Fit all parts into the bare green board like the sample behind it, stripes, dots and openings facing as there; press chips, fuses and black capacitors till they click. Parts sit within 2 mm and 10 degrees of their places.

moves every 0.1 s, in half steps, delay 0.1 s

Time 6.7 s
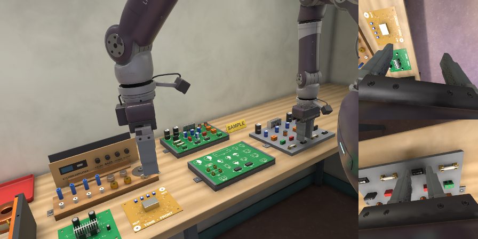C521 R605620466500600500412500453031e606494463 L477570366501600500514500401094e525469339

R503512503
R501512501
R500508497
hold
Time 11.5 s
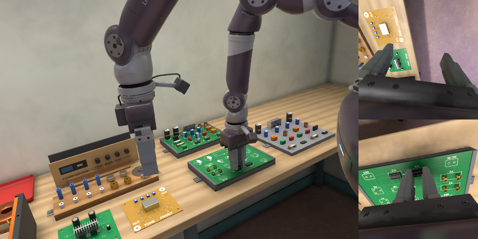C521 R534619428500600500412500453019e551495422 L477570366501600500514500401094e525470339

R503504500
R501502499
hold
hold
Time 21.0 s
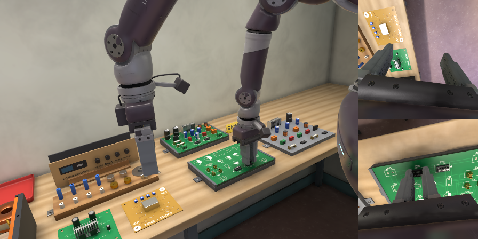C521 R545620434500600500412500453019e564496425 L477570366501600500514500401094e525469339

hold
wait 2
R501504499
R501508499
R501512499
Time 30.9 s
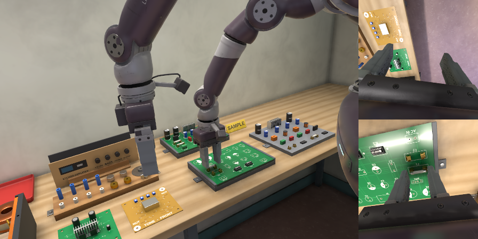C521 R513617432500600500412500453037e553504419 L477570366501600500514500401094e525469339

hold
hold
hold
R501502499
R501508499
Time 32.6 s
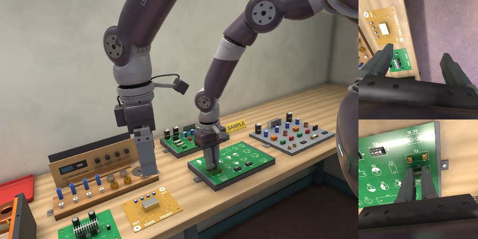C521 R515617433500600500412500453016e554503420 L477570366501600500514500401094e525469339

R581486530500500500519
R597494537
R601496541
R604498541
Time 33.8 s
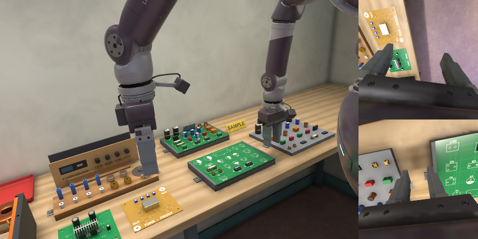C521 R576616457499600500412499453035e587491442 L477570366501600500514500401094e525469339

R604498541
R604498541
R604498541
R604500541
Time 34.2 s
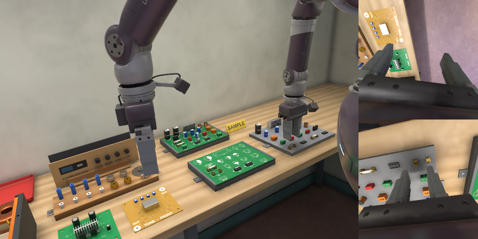C521 R597615466499600500412499453035e603491448 L477570366501600500514500401094e525469339

R601500541e574510516 Le500500500
R591508537
R579514532
R553522519
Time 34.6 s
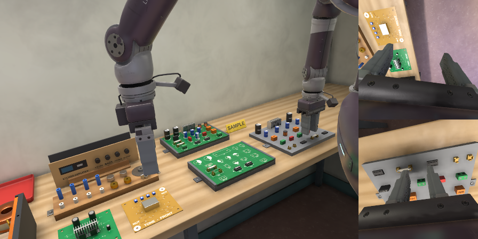C521 R616617473499600500412499453035e616494452 L477570366501600500514500401094e525469339

R529522510
R510514504
hold
hold
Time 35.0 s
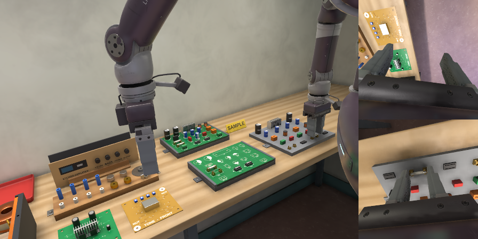C521 R619621475500600500412500453035e619497454 L477570367501600500514500401094e525469339

hold
hold
R501500499
R500504500
R501506499
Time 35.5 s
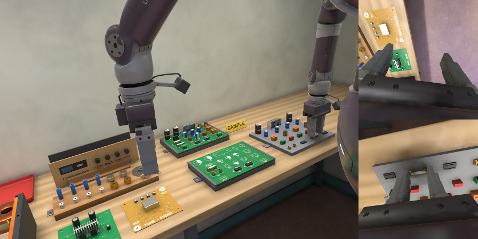C521 R619621475500600500412500453035e619498454 L477570367501600500514500401094e525469339

R500504497
R500502497
hold
R501500499500500500465
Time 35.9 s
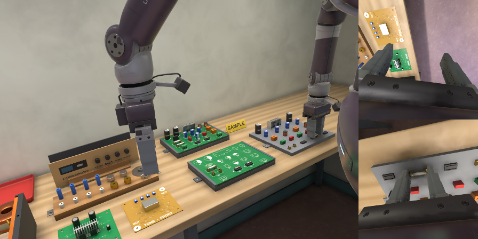C521 R619622475500600500412500453035e619498454 L477570367501600500514500401094e525469339

hold
hold
hold
R501498499
R501482499
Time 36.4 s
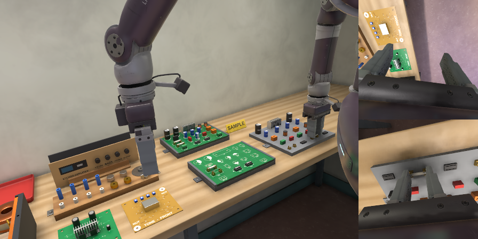C521 R619622475500600500412500453031e619498454 L477570366501600500514500401094e525469339

R497466497 L501498499
R477458487
R452470472
R426482462
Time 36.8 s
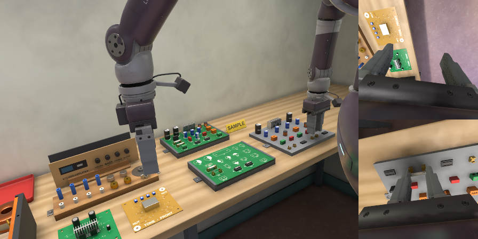C521 R616616473501600500412501453031e615492451 L477570367501600500514500401094e525469339

R407488453
R399494448
R397496447
R398498445
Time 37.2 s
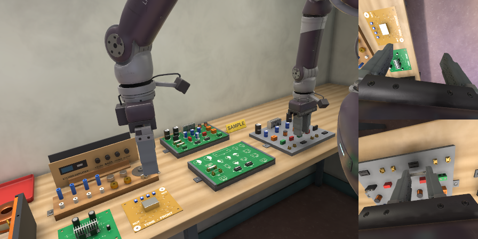C521 R597614464501600500412501453031e600490445 L477570367501600500514500401094e525469340

R397498447
R397500447
R396500448
R396500448
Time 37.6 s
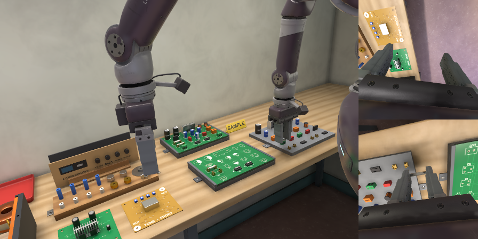C521 R576614454501600500412501453031e584490438 L477570367501600500514500401094e525469339

R396500448
R397500447
R397498447
R396498448
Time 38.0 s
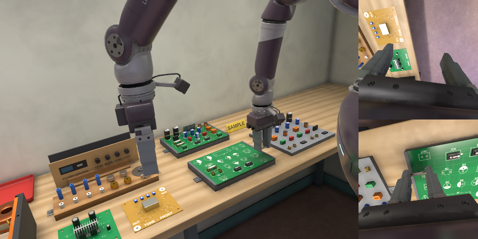C521 R554614444501600501412501453031e571492428 L477570366501600500514500401094e525469339

R397500450499500504500
R396502448
R399502448
R406504452
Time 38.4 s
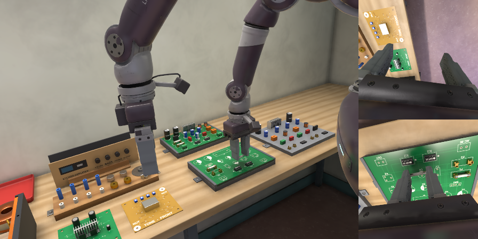C521 R533614433500600500412500453031e561496420 L477570366501600500514500401094e525469339

R419508458
R443512470
R467514483
R485508492
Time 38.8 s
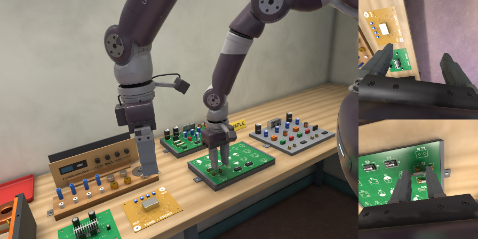C521 R519616427500600500412500453031e555500416 L477570366501600500514500401094e525469339

R497502497
hold
hold
R501500501
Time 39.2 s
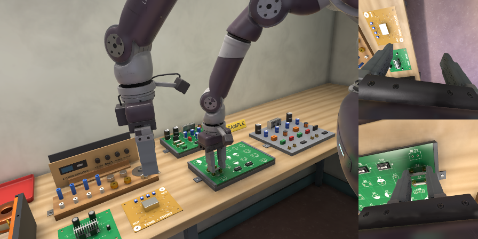C521 R517617426499600500412499453031e554502415 L477570366501600500514500401094e525469339

R501502501
R501504501
hold
R501502499
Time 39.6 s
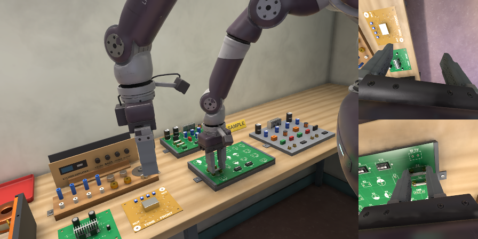C521 R517618426499600500412499453031e554503416 L477570366501600500514500401094e525469339

R500502500
hold
R503502500
hold
hold
R500498500
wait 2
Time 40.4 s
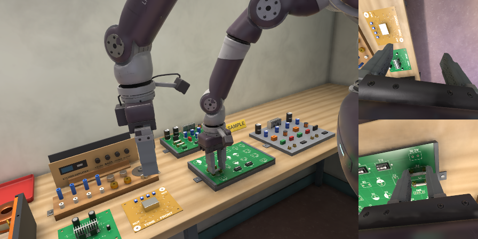C521 R517618426499600500412499453031e554503416 L477570366501600500514500401094e525469339

hold
R501498499500500500500
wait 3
R503498500500500500510
R503498500500500500506
hold
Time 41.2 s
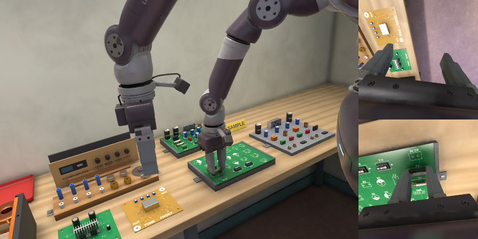C521 R517618426500600500412500453041e553503416 L477570366501600500514500401094e525469339

hold
R501496499
R501490499
R501484499
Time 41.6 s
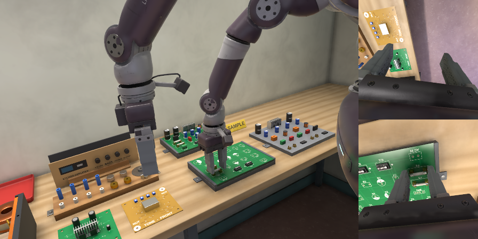C521 R517618426500600500412500453037e554502416 L477570366501600500514500401094e525469339

hold
R501498501
R501502501500500500479
hold
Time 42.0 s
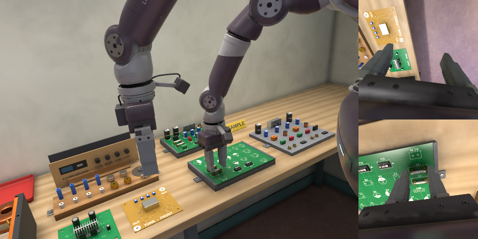C521 R517617426500600500412500453037e554501416 L477570366501600500514500401094e525469339

hold
hold
hold
R501502499
R501508499
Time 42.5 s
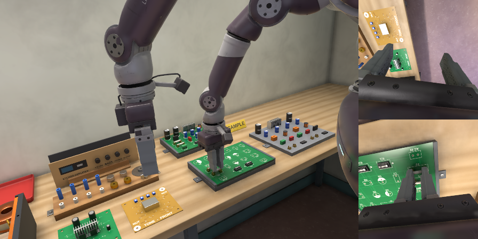C521 R517617426500600500412500453016e554502416 L477570366501600500514500401094e525469339

R503512500
R503512500
R503514500
R503518500
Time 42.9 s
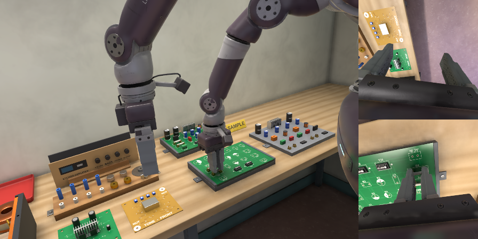C521 R516618426499600500412499453016e553503416 L477570366501600500514500401094e525469339

R503518500
R503516500
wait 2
R503506500
R506496500
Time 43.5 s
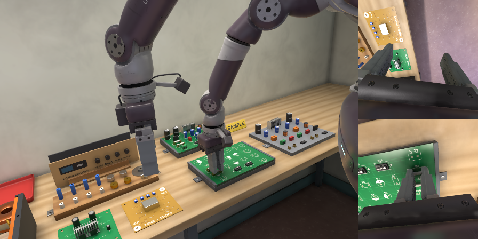C521 R516619426500600500412500453016e553504416 L477570366501600500514500401094e525469340

R512484505
R523470513
R548466528
R574472543501500501515
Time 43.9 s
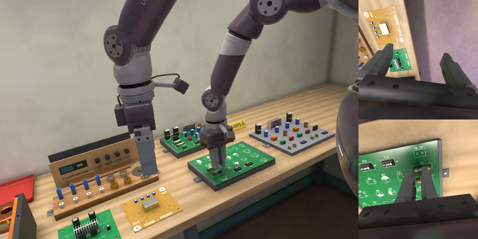C521 R519615428499600500412499453016e555500416 L477570366501600500514500401094e525469339

R589482554
R595490559
R599496561
R600498559500500497500
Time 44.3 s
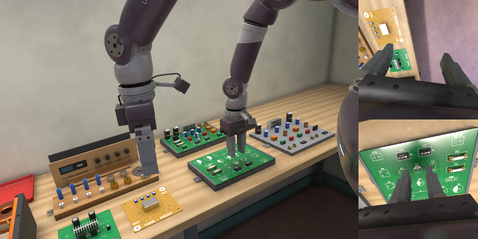C521 R540612441498600500412499453031e567492426 L477570366501600500514500401094e525469339

R599498558
R598498559
R599500561
R599500561
